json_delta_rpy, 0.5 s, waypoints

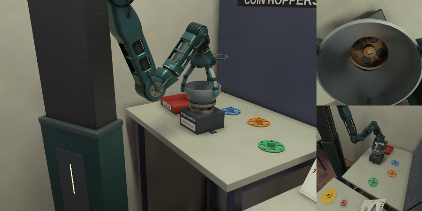R 426 -136 170, 0 0 -100, -100 -6 0, 143, tips 0 -80 153, 69 40 153, -69 40 153. Base. Camera -691 -644 534, 79 51 -34, 54 -84 -3

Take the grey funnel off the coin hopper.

{"arm": {"position": {"x": -80.5, "y": -130.6, "z": 3.0}, "rotation": {"roll": -2.8, "pitch": -5.4, "yaw": -15.6}, "grip": 0.86, "thumb": {"thumb_x": 0.0, "thumb_y": 33.8, "thumb_z": 3.8}, "index": {"index_x": -50.0, "index_y": -28.5, "index_z": 0.7}, "middle": {"middle_x": 49.2, "middle_y": -28.6, "middle_z": 0.0}}}
